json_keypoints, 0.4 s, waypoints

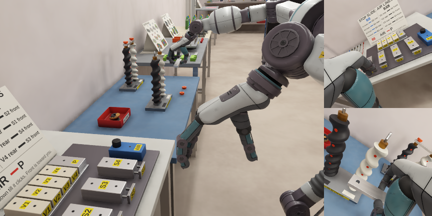R 572 -848 215, -1 0 -100, 98 -21 -1, 11, tips 24 35 133, 26 78 135, 9 55 79. L 543 345 329, 0 0 -100, -100 0 0, 119, tips 22 14 152, 30 -130 154, 6 -130 154. Base. Camera 650 850 664, 2 -92 -40, -100 0 -4
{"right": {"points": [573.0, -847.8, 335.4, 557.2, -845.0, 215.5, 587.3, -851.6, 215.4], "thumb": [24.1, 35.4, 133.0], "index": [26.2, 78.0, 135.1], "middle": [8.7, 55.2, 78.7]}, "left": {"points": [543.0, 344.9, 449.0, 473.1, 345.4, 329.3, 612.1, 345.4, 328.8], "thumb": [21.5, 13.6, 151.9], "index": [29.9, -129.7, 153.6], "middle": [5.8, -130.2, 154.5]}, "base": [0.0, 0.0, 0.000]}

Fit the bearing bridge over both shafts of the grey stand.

{"right": {"points": [614.9, -777.1, 460.8, 604.4, -775.4, 340.9, 623.9, -779.5, 340.7], "thumb": [25.0, 43.8, 129.7], "index": [28.2, 68.9, 130.9], "middle": [8.7, 55.2, 78.6]}, "left": {"points": [542.9, 345.1, 449.1, 473.1, 345.6, 329.3, 612.1, 345.5, 328.9]}, "base": [0.1, 0.0, 0.000]}
